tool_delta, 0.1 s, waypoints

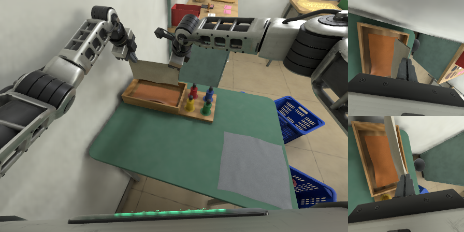R -5 334 523, -22 84 50, 24 -45 86, 2. L -185 336 572, 13 89 44, 25 -45 86, 2. Base. Head -2 54. Camera 541, 0 81 59, 100 0 0

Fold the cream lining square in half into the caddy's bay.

R499500501500500500501 L501500501501500500499 E495498
